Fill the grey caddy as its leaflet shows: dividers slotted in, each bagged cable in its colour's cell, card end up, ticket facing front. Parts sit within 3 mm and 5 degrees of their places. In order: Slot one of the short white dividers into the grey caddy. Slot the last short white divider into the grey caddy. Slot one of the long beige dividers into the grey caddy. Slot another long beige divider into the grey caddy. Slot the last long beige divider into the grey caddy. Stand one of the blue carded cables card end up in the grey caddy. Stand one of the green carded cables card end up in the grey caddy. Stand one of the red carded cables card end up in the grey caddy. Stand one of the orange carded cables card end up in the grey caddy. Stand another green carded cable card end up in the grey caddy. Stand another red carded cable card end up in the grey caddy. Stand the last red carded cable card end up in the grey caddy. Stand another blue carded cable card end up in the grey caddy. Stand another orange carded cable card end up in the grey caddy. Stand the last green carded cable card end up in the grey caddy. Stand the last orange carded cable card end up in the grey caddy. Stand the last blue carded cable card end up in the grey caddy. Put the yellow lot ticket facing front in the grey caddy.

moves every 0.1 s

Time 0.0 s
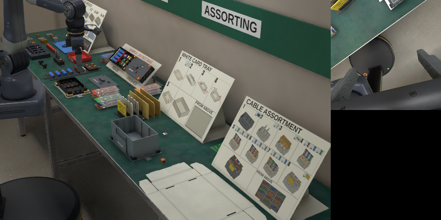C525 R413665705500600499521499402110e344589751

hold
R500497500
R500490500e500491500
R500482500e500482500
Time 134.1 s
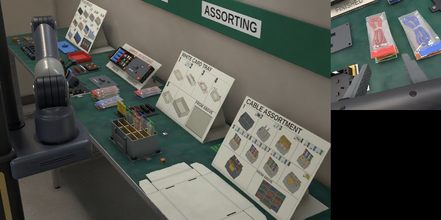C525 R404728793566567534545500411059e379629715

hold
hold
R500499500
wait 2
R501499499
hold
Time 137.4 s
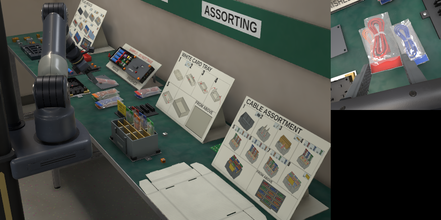C525 R415714789544587522545499411056e393614710

R509472463490500517500
R510475460491500517500
R510475457491500517500
R511477454490499517500
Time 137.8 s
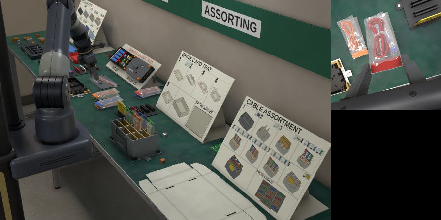C525 R419704772520597510546499411056e402599698

R513477451490499517500
R515478450490500516500
R515478449490500516500
R515479449491500515500
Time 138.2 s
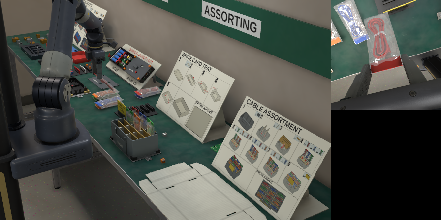C525 R424696753499600498547499412056e411589686

R516480449491500514500
R517481449491500513500
R518482449492500513500
R519483449493500512500
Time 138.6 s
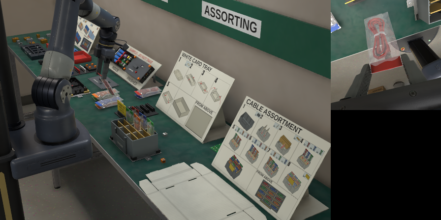C525 R432687728477596486547498412056e417583674

R520484448493501511500
R520484449493501510500
R521484449494500510500
R523485449495500509500
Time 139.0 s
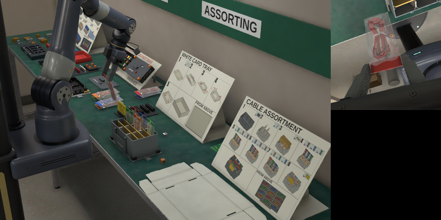C525 R441680707463590478547498412056e422579664

R523487450495500509500
R525487451495500508500
R527488451495500508500
R528489452495500507500
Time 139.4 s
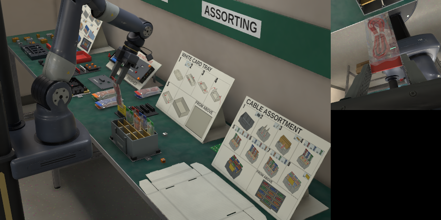C525 R452675686452584474546499411056e426578656

R529491454496500506500
R533493455497501506500
R537496460497501506500
R540504469497500506500
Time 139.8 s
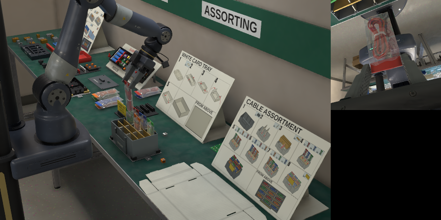C525 R466672668444578472545500411056e435580652

R540514482497500505500
R533527498498500503500
R523537509498500502500
R513536509
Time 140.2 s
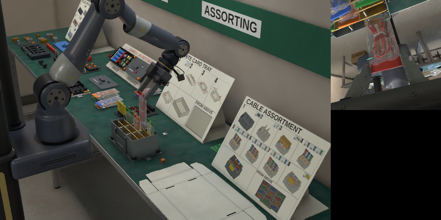C525 R479685668440574470545500411056e451590656

R505530505
R500516501
hold
hold
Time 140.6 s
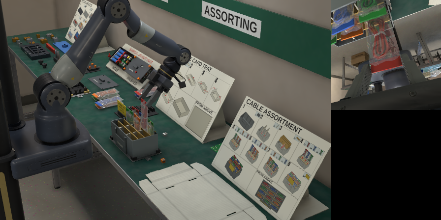C525 R479691669440574470545500411056e455594659

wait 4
R499500499
hold
hold
R499504498
R498509498501500499500
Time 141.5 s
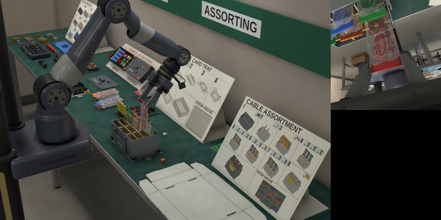C525 R479692669440574470545500411056e455594659

R499514498
R500517498501500500500
R500523498501500501500
R500527498
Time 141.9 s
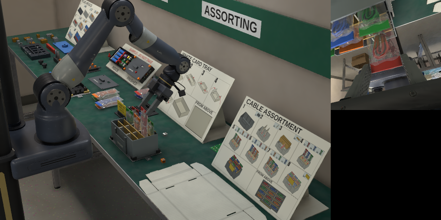C525 R479701668440574471545501411056e459598660

R500527498501500500500
R500525499
R499520499
R499515499
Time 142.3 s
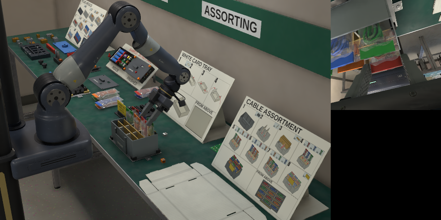C525 R479712668440574471545502411056e464603662

R499511499
R500507500
R500503500
hold
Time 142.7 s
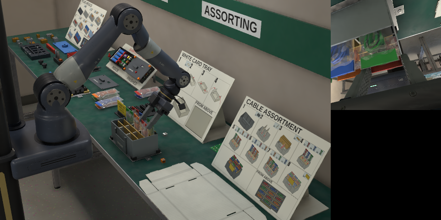C525 R479714668440575471545502411056e465605662

R499499499
hold
R499499499500500500503
hold
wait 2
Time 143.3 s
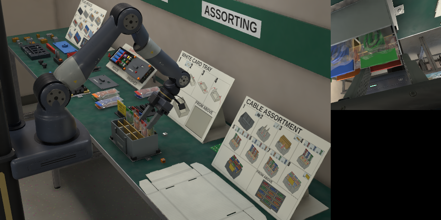C525 R479714668440575471545502411059e465605662

R499498499
R500489499
R500480499
R499478500
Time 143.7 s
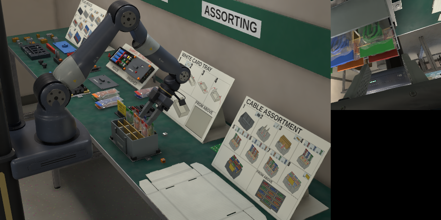C525 R479709668440575471545502411059e463603661

R498481503501500499500
R496489515503500495500
R494496529504500491500
R492501542505500487500
